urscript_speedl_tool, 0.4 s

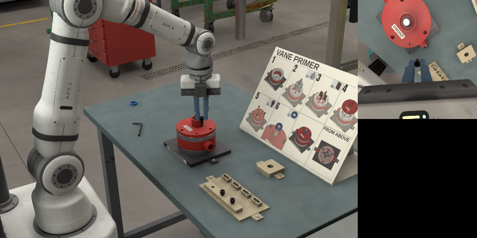R 39 622 1257, 0 100 -2, 100 0 -5, 12. Camera 1632, -2 45 89, 100 4 0

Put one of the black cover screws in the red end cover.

speedl(in_tool([0.216, -0.033, -0.021, 0.01, 0.01, -0.67]), a=5)
rq_move(254)
